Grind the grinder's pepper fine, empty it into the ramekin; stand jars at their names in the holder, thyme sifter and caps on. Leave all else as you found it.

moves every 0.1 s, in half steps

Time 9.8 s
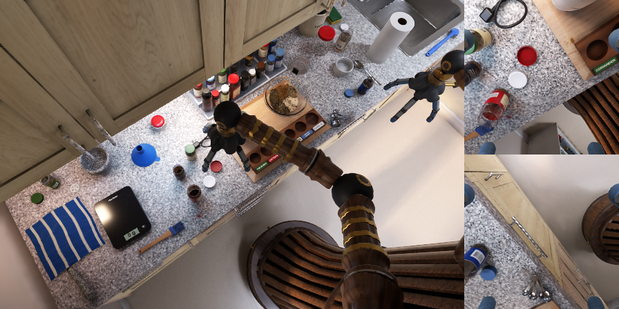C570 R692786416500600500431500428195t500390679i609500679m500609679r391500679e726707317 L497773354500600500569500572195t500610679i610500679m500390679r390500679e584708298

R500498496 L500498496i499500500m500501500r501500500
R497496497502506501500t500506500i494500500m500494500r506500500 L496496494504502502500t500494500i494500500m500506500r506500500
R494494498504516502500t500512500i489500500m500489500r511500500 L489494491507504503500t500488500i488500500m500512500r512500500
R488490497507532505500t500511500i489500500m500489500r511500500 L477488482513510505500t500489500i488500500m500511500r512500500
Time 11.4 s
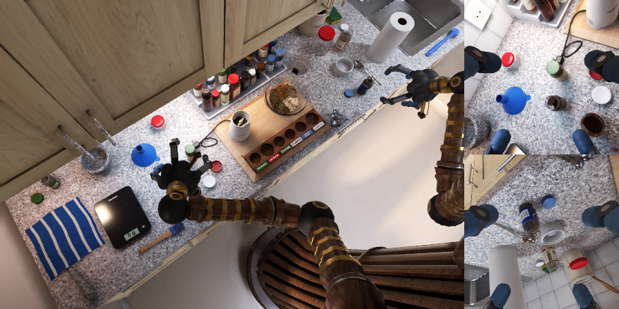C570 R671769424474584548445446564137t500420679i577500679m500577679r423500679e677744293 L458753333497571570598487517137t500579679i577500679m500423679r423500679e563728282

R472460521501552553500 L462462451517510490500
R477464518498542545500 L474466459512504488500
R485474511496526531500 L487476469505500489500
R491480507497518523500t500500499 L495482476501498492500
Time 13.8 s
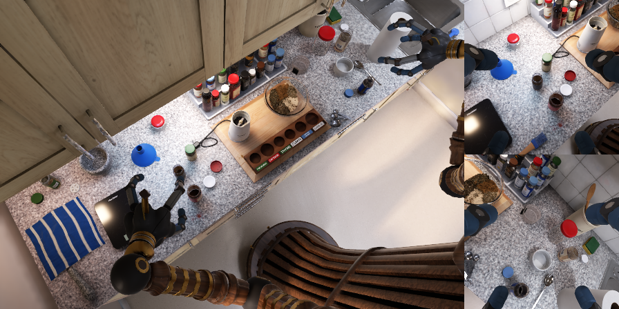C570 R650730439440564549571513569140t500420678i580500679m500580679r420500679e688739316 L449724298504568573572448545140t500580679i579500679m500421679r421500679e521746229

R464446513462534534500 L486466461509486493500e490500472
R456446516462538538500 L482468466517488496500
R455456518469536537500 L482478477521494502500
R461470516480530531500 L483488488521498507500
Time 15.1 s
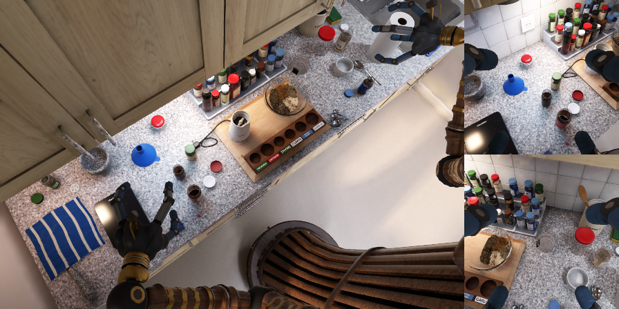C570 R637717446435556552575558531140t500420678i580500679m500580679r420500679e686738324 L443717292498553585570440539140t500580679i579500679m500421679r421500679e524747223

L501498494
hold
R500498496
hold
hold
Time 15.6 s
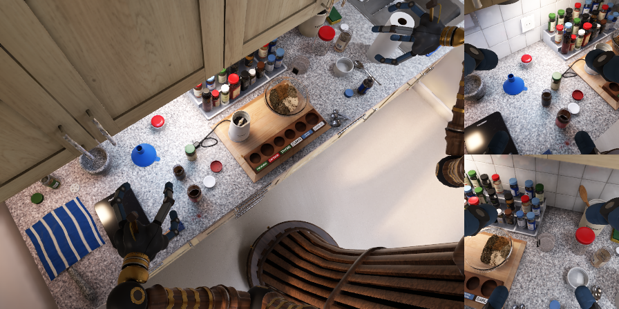C570 R637717445435556552575558531140t500420678i580500679m500580679r420500679e686738324 L443717292498553585570440539140t500580679i579500679m500421679r421500679e524747223

R500502496e498506506 L499504497e497506501
R500512496e498516506 L500514496e497516501
R502524496e500528504 L500526496e497528501
R502534496e501536503 L502536496e497538501
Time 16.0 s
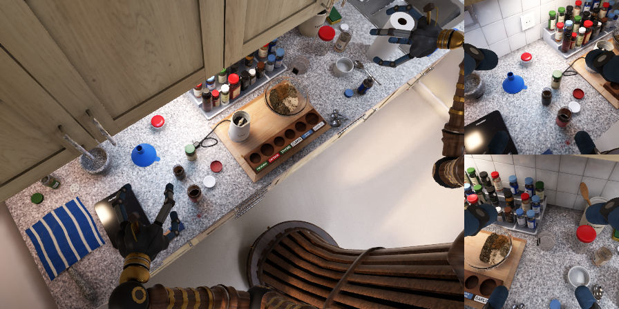C570 R637721445435556552575558531140t500420678i580500679m500580679r420500679e686741324 L443721292498553585570440539140t500580679i579500679m500421679r421500679e523750223

R501544498e498544499 L501546498e500542500
R501552498e493546497 L501554498e505544498
R500548496e496544498 L500548496e503542499
R500544496e498542499 L501544494e500542500
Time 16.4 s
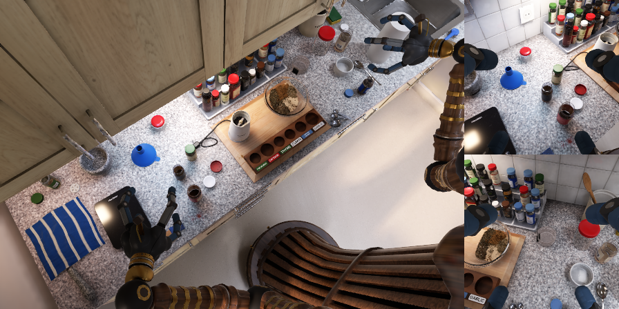C570 R637731445435556552575558531140t500420678i580500679m500580679r420500679e685751323 L443731292498553585570440539140t500580679i579500679m500421679r421500679e524760222

R500538496e503540503 L502538496e497540501
R500536496e503540503 L502540496e497540501
R500538496e501540503 L500540496e497540501
R501540498e499540502 L500542496e499540502
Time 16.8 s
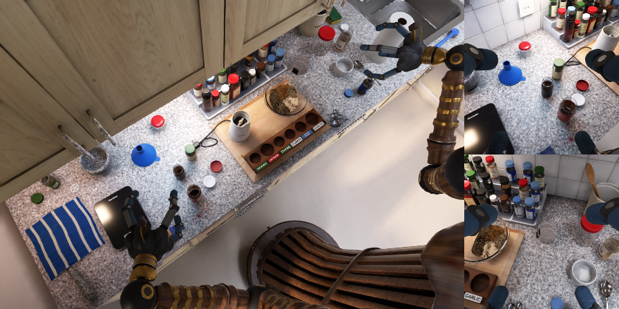C570 R637741445435556552575558531140t500420678i580500679m500580679r420500679e685760323 L443741292498553585570440539140t500580679i579500679m500421679r421500679e525769222

R501538498e501538503 L501538498e497540501
R500536496e501540503 L501538498e497540501
R500540496e499542502 L500540496e497540501
R500538496e501540503 L500540496e497540501
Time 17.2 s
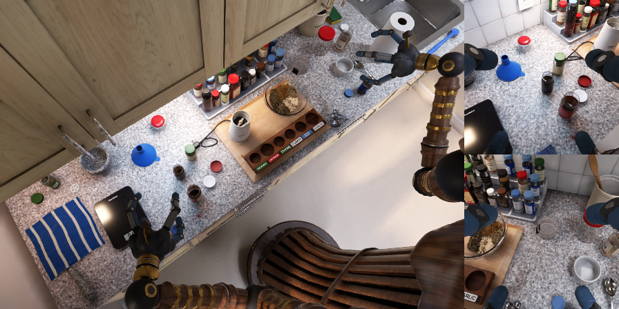C570 R637750445435556552575558531140t500420678i580500679m500580679r420500679e684769323 L443750292498553585570440539140t500580679i579500679m500421679r421500679e524778222

R502538496e503540503 L502540496e497540501
R502538496e503540503 L502540496e497542501
R501540498e501542503 L501542498e497542501
R499536497e502540505 L499538497e495540502
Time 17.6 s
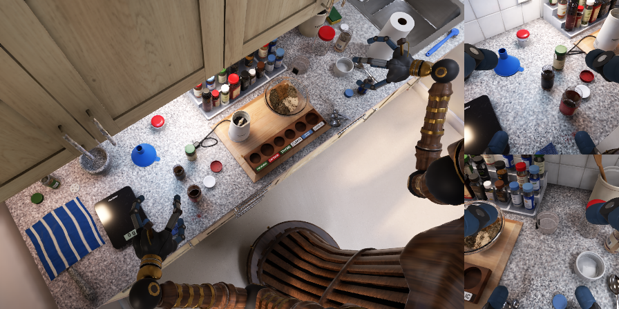C570 R637759445435556552575558531140t500420678i580500679m500580679r420500679e685779323 L443759292498553585570440539140t500580679i579500679m500421679r421500679e524787222

R500528496e508536508 L500528496e490538504
R502516496e506524507 L500516496e492526503
hold
hold
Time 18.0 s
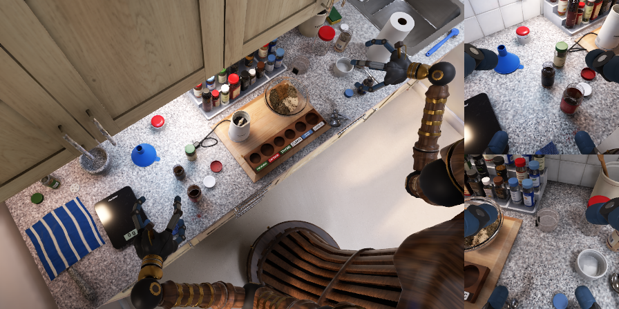C570 R637762445435556552575558531140t500420678i580500679m500580679r420500679e686784324 L443762292498553585570440539140t500580679i579500679m500421679r421500679e523793223

hold
hold
L501502498
B504500498
B513501491
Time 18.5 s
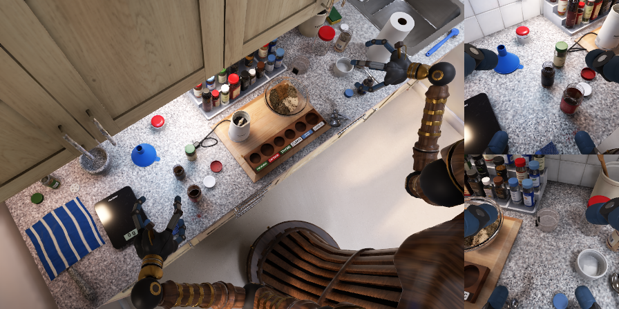C570 R638762445435556552575558531140t500420678i580500679m500580679r420500679e685784324 L443763293498553585570440539140t500580679i579500679m500421679r421500679e523793223

B525501482
B536501475
B543501471
B547501469
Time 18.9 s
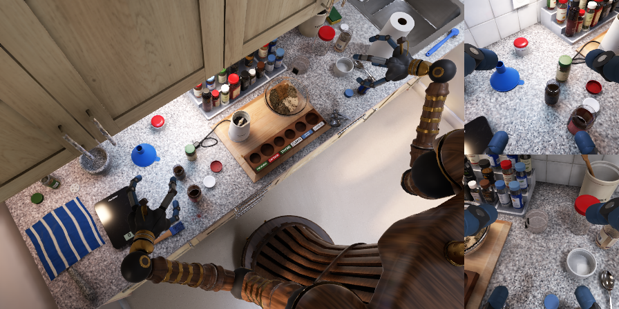C570 R641762452439556556577558525140t500420678i580500679m500580679r420500679e680784329 L437763313504553585572440534140t500580679i579500679m500421679r421500679e512793239

R498500499 B546501469
B540501472
B531500478
B520500485
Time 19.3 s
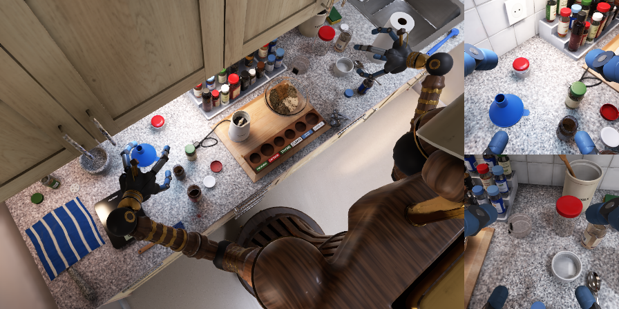C570 R645763462444556561579558519140t500420678i580500679m500580679r420500679e674784334 L429763341511553584575440528140t500580679i579500679m500421679r421500679e499793259

B508500494
hold
hold
hold
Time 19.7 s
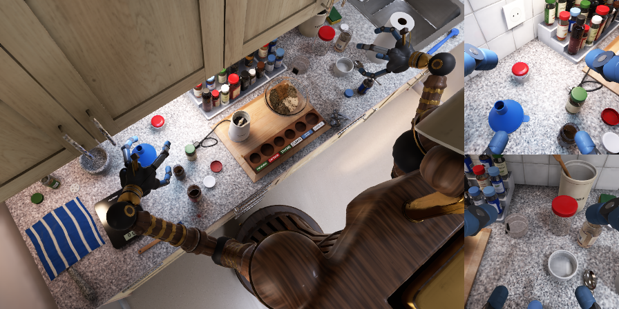C570 R647762462445556562579558518140t500420678i580500679m500580679r420500679e674784335 L430762343512553584575440527140t500580679i579500679m500421679r421500679e498793261

hold
hold
L498500499
hold
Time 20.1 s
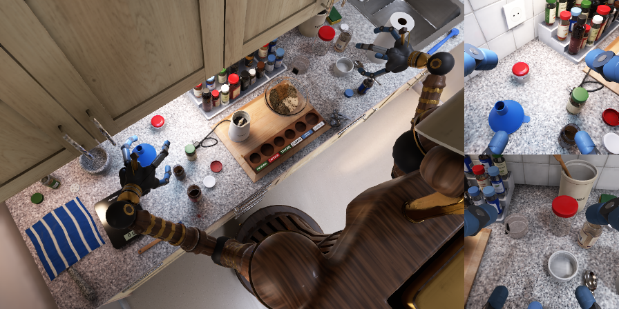C570 R646763463445556562579558518140t500420678i580500679m500580679r420500679e674784335 L429763344512553584575440527140t500580679i579500679m500421679r421500679e497793262

hold
hold
R494506493503498497500t500503500i497500500m500497500r503500500 L501502498498502499500t500497500i497500500m500503500r503500500
R486516487507494490500t500508500i491500500m500491500r509500500 L501508503496502500500t500491500i492500500m500508500r508500500
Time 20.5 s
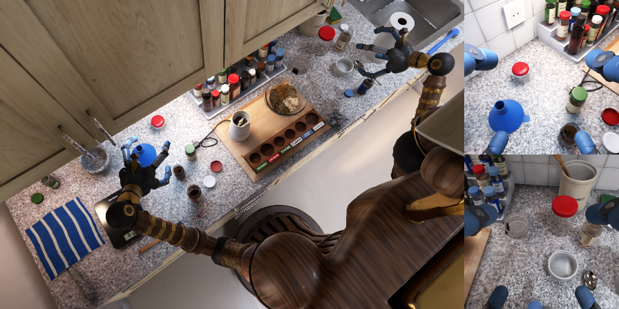C570 R646763462445556562580558519139t500421678i580500679m500579679r421500679e673785335 L430763343512554584575440527139t500579679i579500679m500421679r421500679e497792262

R473528477512488483500t500512500i488500500m500488500r512500500 L504514506491504501500t500488500i488500500m500512500r512500500
R461540470516484477500t500510500i488500500m500488500r512500500 L509518510487506499500t500490500i488500500m500512500r512500500
R456548466518482473500t500503500i494500500m500494500r506500500 L512520514485506500500t500490500i488500500m500512500r512500500
R451550466518480473500i499500500m500499500r501500500e390538477 L512522518482504501500t500488500i488500500m500512500r512500500
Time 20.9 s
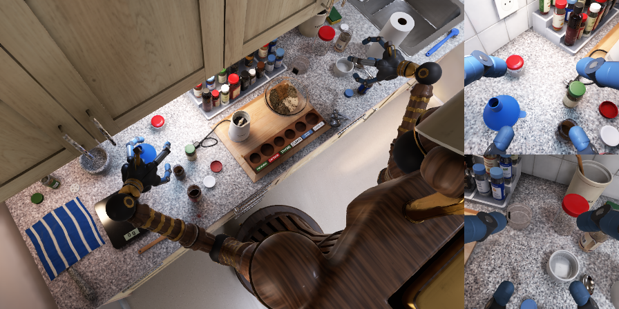C570 R638772457447557563585541534115t500432679i567500679m500567679r433500679e659791329 L431767346515561578576443530112t500566679i565500679m500435679r435500679e495792264

R457544473514484478500t500502500i497500500m500496500r504500500 L511520515484504502500t500488500i488500500m500512500r512500500
R466534483509490484500t500515498i479500496m500479496r521500496 L510516513488504502500t500487500i488500500m500512500r512500500
R471528487505492487500t500503500i498500500m500498500r502500500 L509512510490502502500t500487500i488500500m500512500r512500500
R472526488505494489500t500499501 L511510511490502502500t500497499i495500499m500505499r505500499
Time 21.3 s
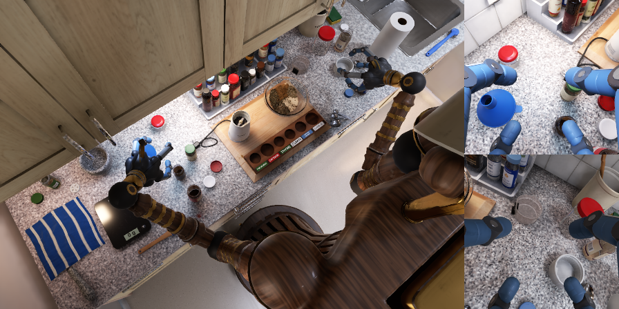C570 R630780453449558564586526545095t500440678i555500677m500555677r445500677e634797328 L433771349516568571578447533080t500549679i551500679m500449679r449500679e494791267

R468528489504496491500e370502520 L512512514488502502500t500487496i482500495m500518495r518500495
R457532493501496492500e376494517 L511516515488502503500t500496500i496500500m500504500r504500500
R452536495501496492500e393488507 L513516516487502505500i498500501m500502501r502500501e491496505
R450536500495502496500m500501500r499500500 L516518518485502504500t500494498i490500497m500510497r510500497e486496498
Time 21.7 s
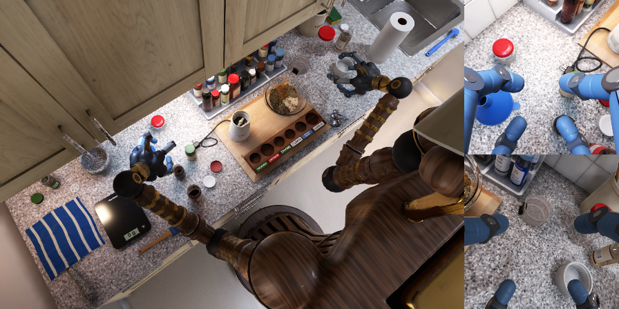C570 R622787452451559564586519548109t500435679i564500679m500564679r436500679e605795332 L436775353515575564580452537065t500543679i542500678m500458678r458500678e493790268

R441536510485510504500 L520520519482504506500t500501500i501500501m500499501r499500501e480494496
R445530522477518512500 L522520520482504507500e478494495
R454522531471522518500 L522518520483502508500e479494493
R464514533467524521500e511498535 L523518518486502507500e481494494
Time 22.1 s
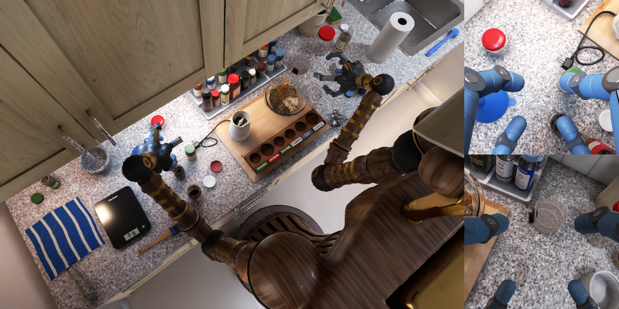C570 R610794457453565560588532534109t500435679i564500679m500564679r436500679e598794333 L440780357513584553583461541066t500543678i542500679m500458679r458500679e489789267

R480508526469520517500 L519514512489504506500e484494496
R491502522475516513500e497490549 L514510508491504505500e486494498
R494500519477514512500e483486551 L512508507491502505500e486494498
R492500518477514512500 L512508507491502505500e486496498
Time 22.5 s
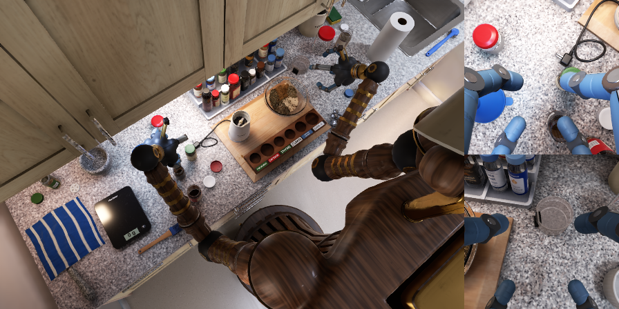C570 R607796462453572551587548514109t500435679i564500679m500564679r436500679e597792344 L443783360510588546585468542067t500543678i543500679m500457679r457500679e486788266

R493500521474512511500 L514510508491502505500e482494497
R496504524467508506500 L519514510489502506500e479492493
R500504526466506503500 L520514509488502508500e476490494
R500504520476502501500 L517510507491502507500e480492496
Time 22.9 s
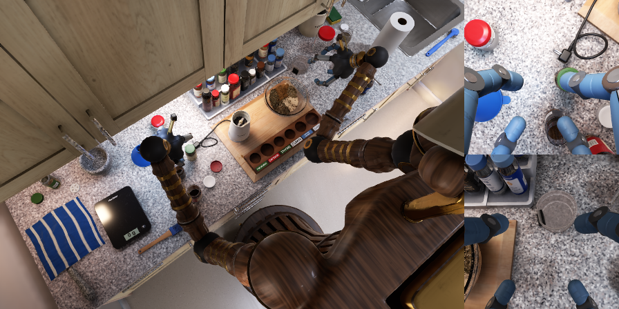C570 R605797467451579537584554496109t500435679i564500679m500564679r436500679e588784361 L446786362506592538587476543067t500543679i543500679m500457679r457500679e483787265

R500502511486496496500 L512506503494502504500e484494497
R501498507493494495500e517496520 L509502499497502503500e485494500
R501496509496494494500e551514509 L507502499497502503500e487494499
R499504506493494495500e574522499 L508504501497502503500e487494501
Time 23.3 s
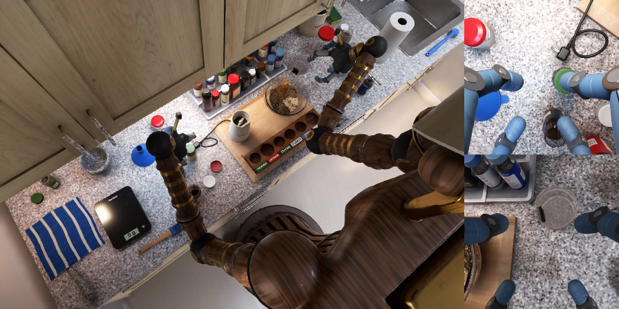C570 R605797470453583529586550495109t500435679i564500679m500564679r436500679e593783367 L448788363504594535588481543067t500543679i543500679m500457679r457500679e480786264

R498506506493494497500e575518502 L510504502495502502500e487494501
R498506506494494498500e570514504 L508504501495502502500e485492500
R496506505495492496500e565508506 L508504501496502505500e483492499
R493510506494488493500e560504512 L508504501496502505500e481492498
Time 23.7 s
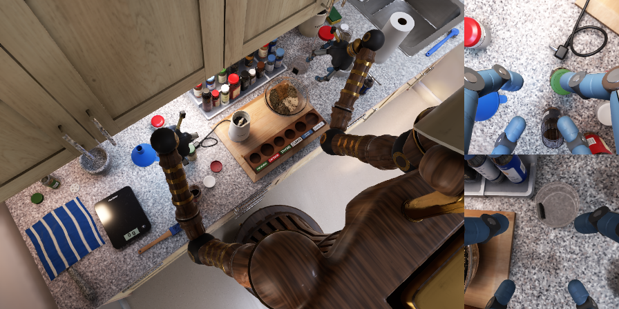C570 R605799471455587521588547497109t500435679i564500679m500564679r436500679e608786368 L450789364502595531589485542067t500543679i543500679m500457679r457500679e478785263

R492508509496484490500e555498519 L511506500494502504500e480490500
R493508510498482490500e550494521 L511506500494500504500e478488500
R492508509498482490500e547490522 L510504502494500504500e477488499
R492508509498482490500e544488525 L510504502494502504500e476486501
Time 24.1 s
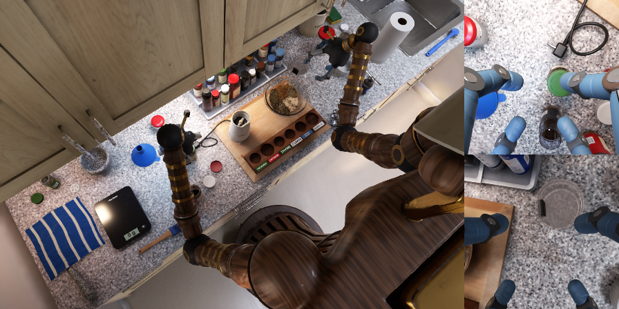C570 R603802474460591513592539507109t500435679i564500679m500564679r436500679e620785372 L452791364499596527590490542067t500543679i543500679m500457679r457500679e474783263

R483512519498470484500e538478538 L514508502491504505500e465480500
R474522530500454474500e530466556 L520512504486504507500e447468501
R466526538501444468500e514460565 L522514505483504508500e431454508
R460526542503440467500 L520514504482506507500e426446514
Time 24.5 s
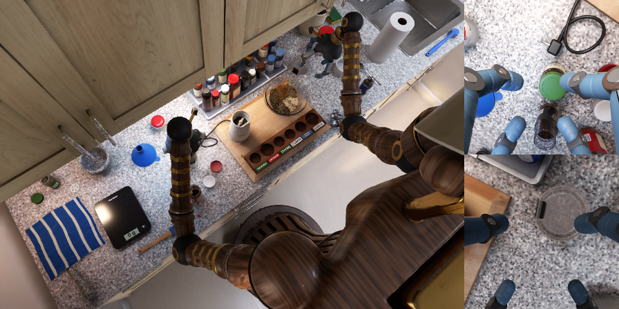C570 R599807480475597501591523535109t500435679i564500679m500564679r436500679e626778383 L456793365494598517592499540067t500543679i543500679m500457679r457500679e464777263

R459522541507440468500 L516510503483506504500e433444519
R460520537508444471500 L513506501485504500500e442448523
R470514529507456479500 L507502499487502499500e458458523
R480506517505470487500 L503500499492502499500
